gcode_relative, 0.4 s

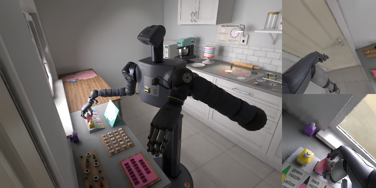R 292 -611 95, -1 -2 -100, 94 -34 0, 36, tips 14 17 124, 23 68 125, 6 68 125, -10 43 56, -22 42 51. L 466 324 474, 0 0 -100, -100 0 0, 96, tips 15 12 123, 21 -106 124, 4 -106 125, -13 -107 122, -28 -104 102. Base. Camera 809 578 860, -64 -63 -44, -67 74 -7

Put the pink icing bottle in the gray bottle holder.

T1 G91 G1 X0.5 Y-0.8 Z-21.9 A-0.4 B0.2 C0.0 S21.7
